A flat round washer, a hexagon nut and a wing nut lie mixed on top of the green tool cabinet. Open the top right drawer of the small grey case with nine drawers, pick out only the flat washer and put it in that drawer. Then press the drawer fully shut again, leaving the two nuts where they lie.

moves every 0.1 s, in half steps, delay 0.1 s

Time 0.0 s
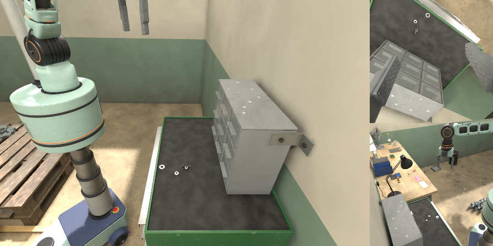C533 R467521383500600500429500570080e389454435

hold
R506512495495498497500
R518530490487496490460
R537560479473492481460
R555588469460486471460
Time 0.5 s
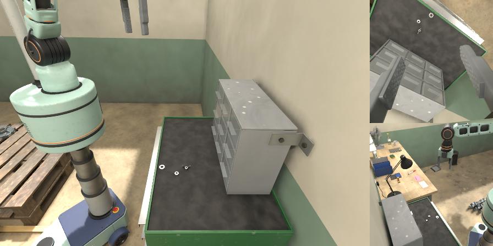C533 R468523382503600496428505569054e389454436

R570610462452480462475
R580620461448474457500
R584622463451470455500
R588622468456466451500
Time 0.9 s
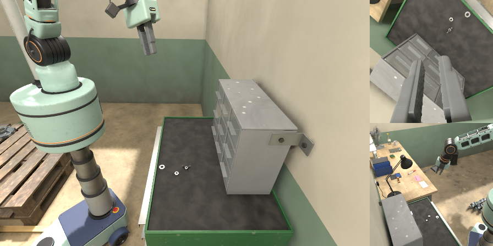C533 R479541376523593473425535556016e389453438

R592622472462464449500
R596620474466462445500
R597616475472462442500
R598612480479460442500
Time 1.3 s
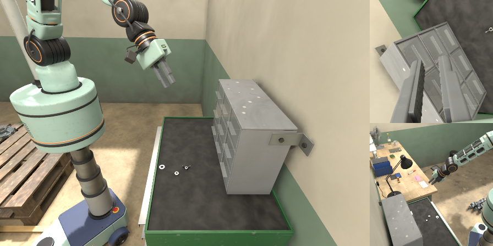C533 R495560371554576463430565531016e396457435

R596604484484460440500e570594372
R595596488490460438500
R594584494494460437500
R591574499497460434500
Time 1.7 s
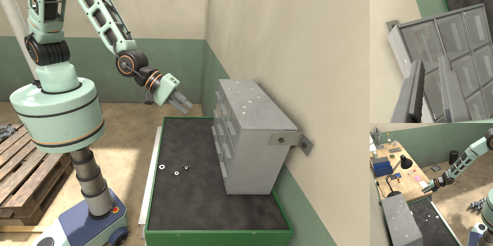C533 R510577368581551472450586511016e408470417

R587560500497462434500
R582548501497462434500
R572532505498466442500
R558520506497472450500
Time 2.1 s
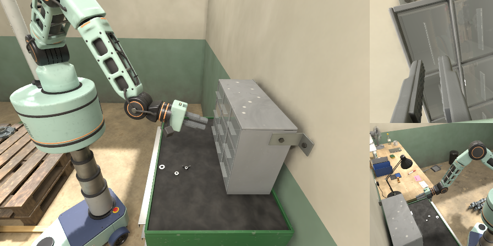C533 R525587368598519490481598502016e417493397

R537508503497480466500
R514502498
R502498496
R501500502
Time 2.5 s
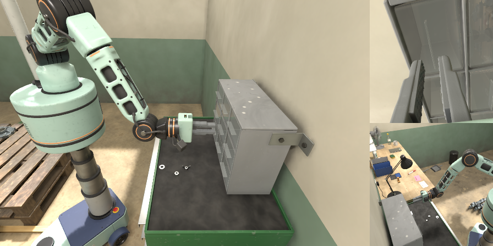C533 R530588368600501500499600500016e422509390

R505500506
R504500505
R507498505
R528498505
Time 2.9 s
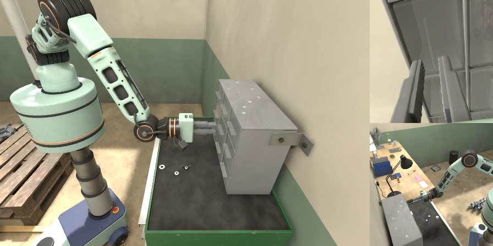C533 R531588369600500501500600500016e422510390

R555498506e519522507
R572498505
R571498500
R555498500
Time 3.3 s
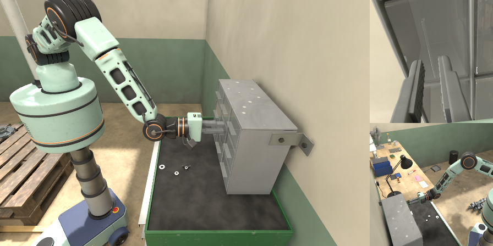C533 R539588370600500501500600500016e424513391

R537500503
hold
hold
R500498500
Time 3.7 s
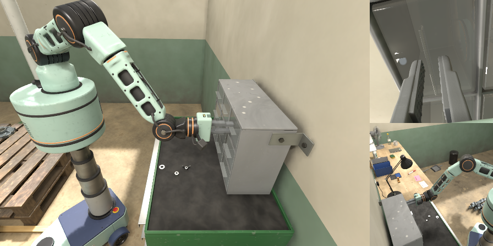C533 R545588370600500501500600500016e428517392

R500498500500500500484
hold
hold
hold
R498500501
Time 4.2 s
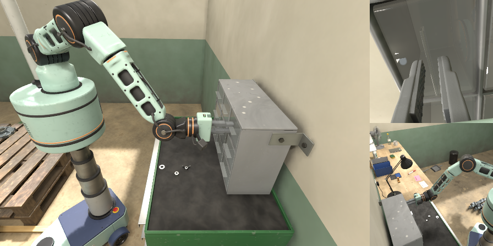C533 R546588370600500501500600500008e428517392

hold
R496500501
R483500501
R462500501
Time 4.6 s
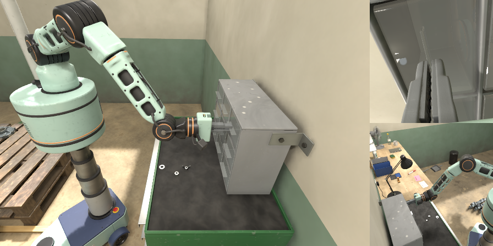C533 R545588370600500501500600500002e428517392

R433500502
R409500501
R401500500
R403500500e458462478
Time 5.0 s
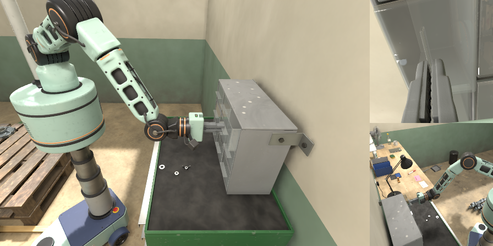C533 R537588370600500501500600500003e424512391

R422500501
R442500502
R466500503
hold
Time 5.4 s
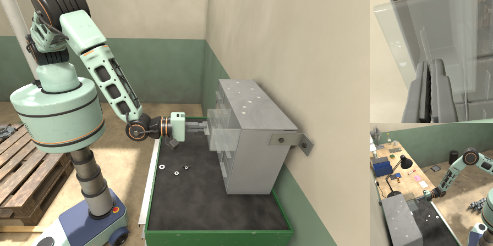C533 R523588370600500501500600500003e418507388

hold
R497500505
R498500504
R500498503500500500500
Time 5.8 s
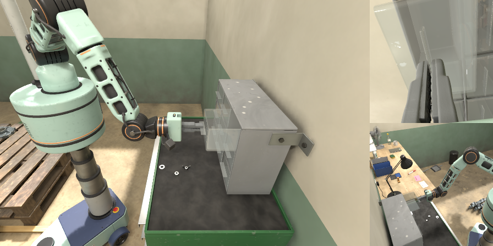C533 R522588370600500501500600500002e418506388

R500498500
hold
R499498498
R502498499
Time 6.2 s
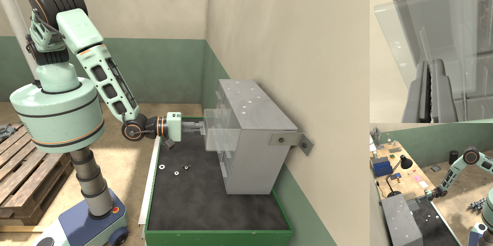C533 R522588370600500501500600500003e418506388

hold
R502498499500500500510
R500498500500500500508
hold
hold
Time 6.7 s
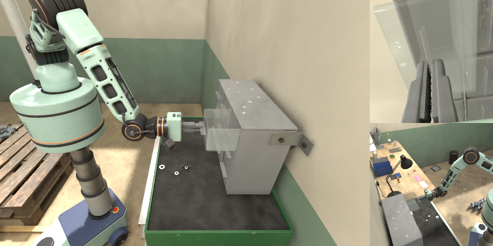C533 R522588370600500501500600500002e418506388

R500500500
hold
R493502501501500502500
R470506502504502505500
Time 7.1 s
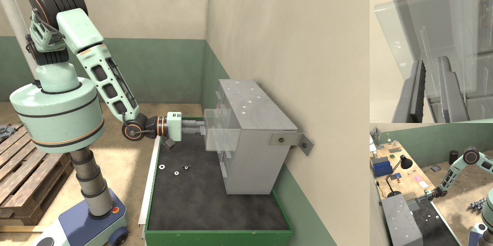C533 R522588370600500501500600500014e418506388

R444512502509504514500
R429524503516512528500
R424536504523520543500
R424546506527526553500
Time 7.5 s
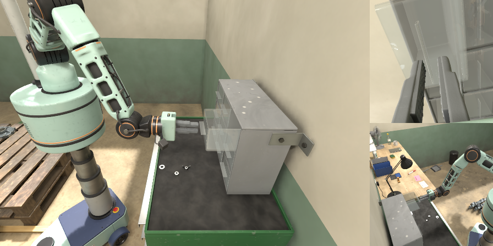C533 R516590370600506499494600504014e416502388

R422556511531530558517
R421564512532532559500e482434541
R419570513533534558500
R420574517532534557500
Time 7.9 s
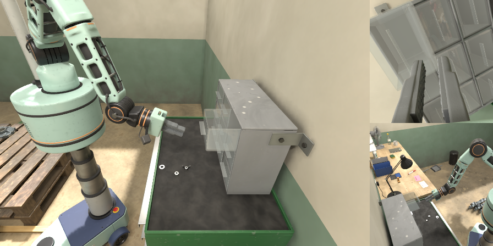C533 R503598371592537487467592523015e412490395

R420578517534536555500
R422580519534538555500
R430582525534540552500
R439584533534540552500
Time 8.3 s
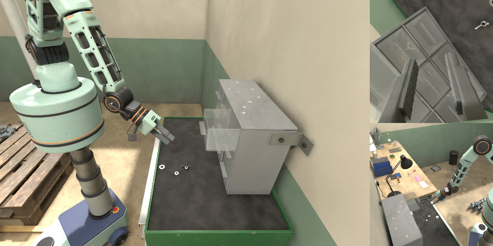C533 R490611373573565480448572547031e412484400

R445586534534542550500
R448586531534544550500
R455586527533546548500
R465584527533548545500
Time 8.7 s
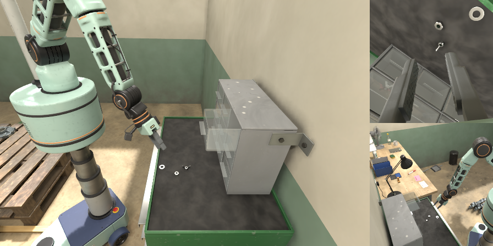C533 R481624379547586481445545570031e419486406

R474582525532550544500
R483578520533552543500
R497572521532550538500
R509558516529544531500
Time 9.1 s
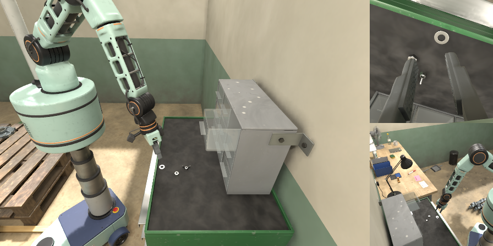C533 R476640383516598491462515591031e430498410

R510542512521532522500
R507522505512520514500
R503510503
hold
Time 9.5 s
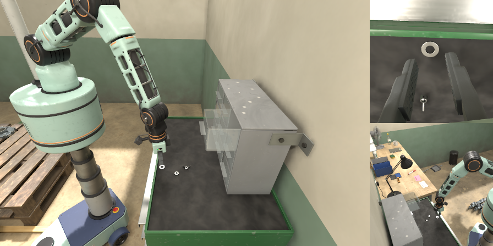C533 R477646385504600500478501597031e434504409

hold
hold
R503518497
R505534496
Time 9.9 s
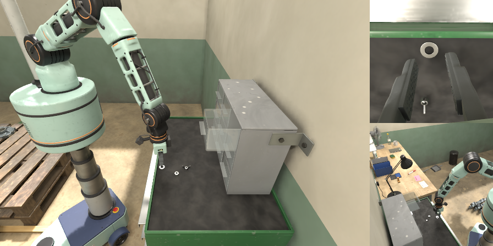C533 R477647385502600501479500598031e434505410

R505542496
R503536497
R502524499
R500516500
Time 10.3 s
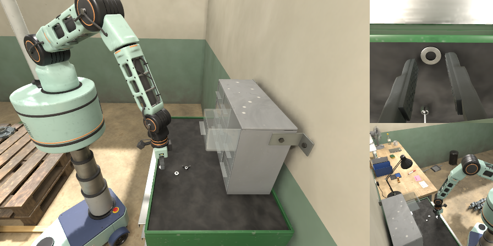C533 R478652384502600501479500598031e436510408

R500512500
R500510500
R500508500
R500508500
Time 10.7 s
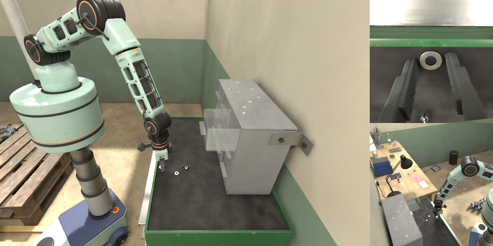C533 R478655384502600501479500598031e437512408

R500510500
R500512500500500500490
R500512500502500499490
R500512500502500499490
hold
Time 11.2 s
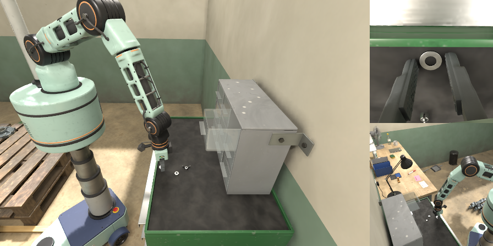C533 R478655384503600501479500598031e437512408

R500512500500500500500
R500508500500500500490
R499508498500500500490
R499508498500500500490
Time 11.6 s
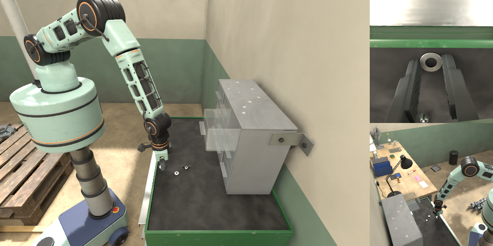C533 R478655385503600501479500598022e437513408

R499504498
R499490498
R499472498
R497448500
R497432500
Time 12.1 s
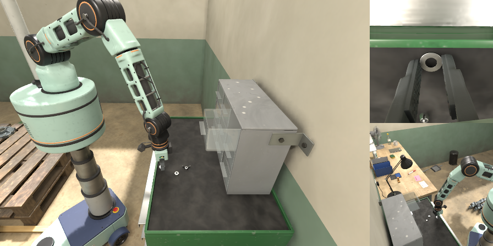C533 R478654384503600501479500598022e436512408

R496446501
R497468500
hold
hold
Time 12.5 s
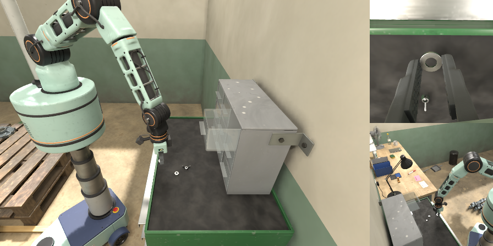C533 R478646384503600500479500598022e434505409

hold
R506472495
R512440490500502497500
R519398482500506497500
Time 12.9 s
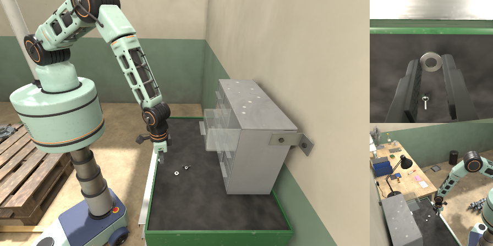C533 R478644384503600501479500598022e434504409

R522368479502508496500
R526350475502508496500
R528344474502508496500
R528342474500508494500e455424530
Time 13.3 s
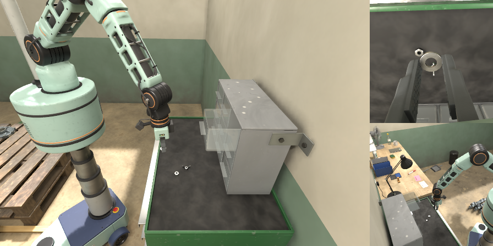C533 R482623381505600501483500599022e428492412

R528342474500508494500
R529340475500508494500
R533342474500508497500
R543346474500508497500
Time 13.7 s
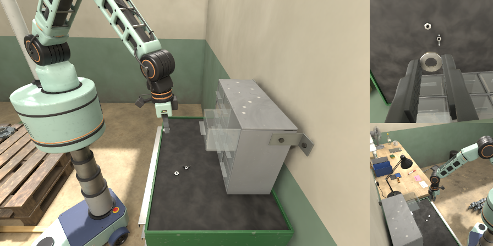C533 R487598377509600501488500599022e420481416

R560358472502508496500
R593388477500508494500
R621424479500508494500
R646462484500508494500
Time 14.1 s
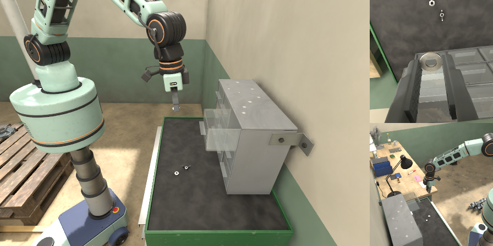C533 R497576372511599501492500600022e417477419

R657492488500508494500
R648532490500508494500
R626572491500508494500
R589614493
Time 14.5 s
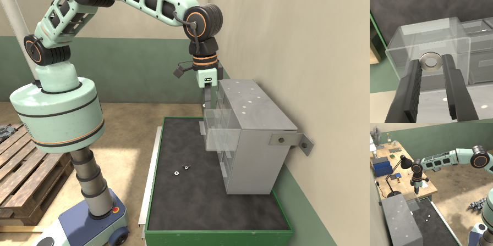C533 R521574370513599501497500600022e431493416

R551638496
R523634499500502497500
R507610499
R503576500
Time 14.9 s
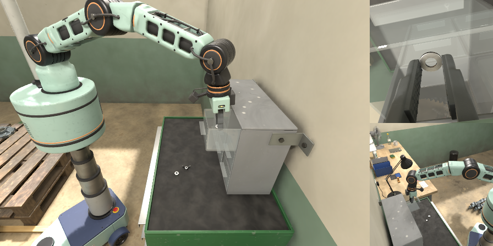C533 R530594370514599501499500600022e440513413

R502546499499500498510
R500522500499500498509
hold
hold
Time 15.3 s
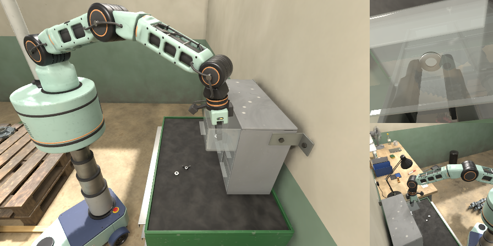C533 R530602370515599500499500600022e441518412

hold
hold
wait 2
R497472500
R494444500
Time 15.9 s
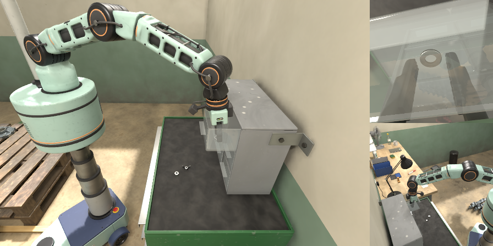C533 R530602370515599500499500600031e441517413

R489404499500500497500
R483382499500500494500
R467374499501500489500
R448384500500500482500
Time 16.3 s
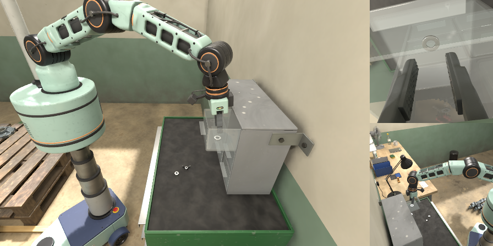C533 R529591370516599500499500600031e438510413

R421418499500500479500
R399456502501500476500
R409514501501500476500
R440558501501500476500
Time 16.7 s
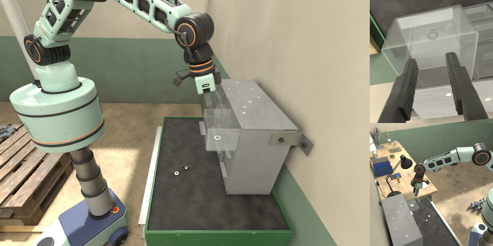C533 R519576369527596500499500600031e426488415

R490572501500500482500
R534558500500500487500
R565534500
R582514501
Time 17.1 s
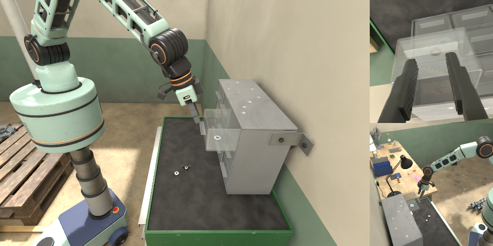C533 R514584369538593500499500600031e419483411

R593504502
R601502501
R593500502
R578500502
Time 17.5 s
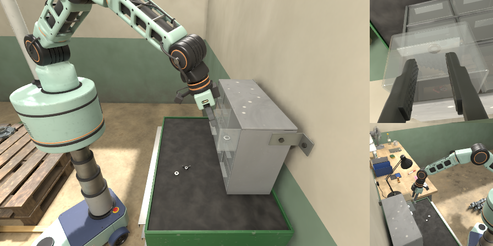C533 R528586370539592500499500600031e428494411

R557498502
R540498500
R526498499
R516500500
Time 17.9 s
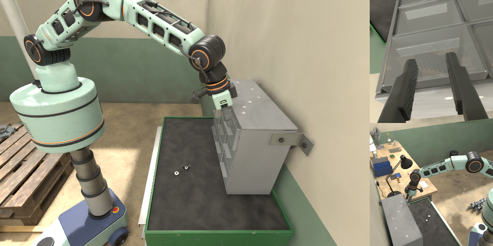C533 R539586370539592500499500600031e435504412

R510500499
R507500499
R510498499
hold
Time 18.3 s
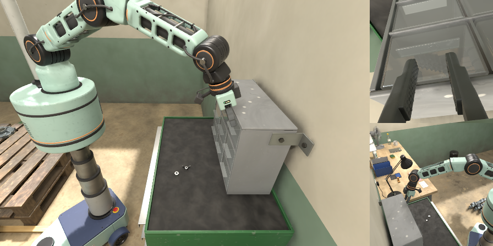C533 R541587370539592500499500600031e436507412

R513498500
hold
hold
hold
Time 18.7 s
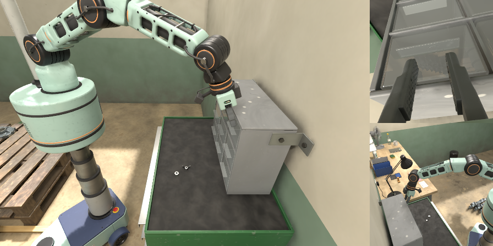C533 R541587370538593500499500600031e437508412

R489488499
R463476500500500497540
R431462498500500497540
R402456499502500499540
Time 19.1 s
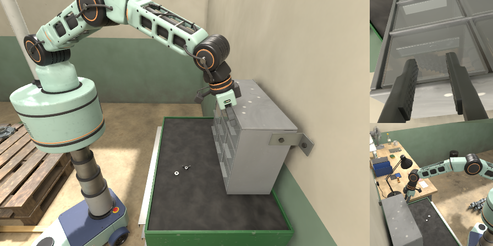C533 R540586370538592500499500600031e436505412

R403456500500500500540
R422466501500500500535
R450480500
hold
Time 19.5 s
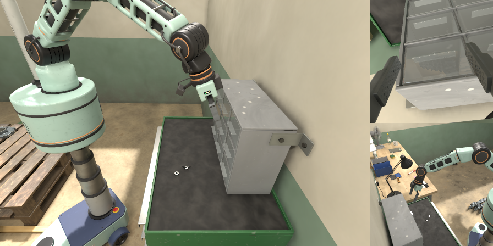C533 R525579370539592500499500600080e425489413

R489496499
hold
hold
hold
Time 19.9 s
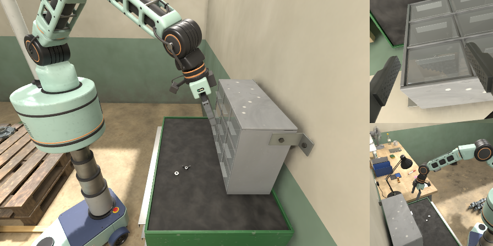C533 R522578369539592500499500600080e423486413

hold
hold
hold
hold
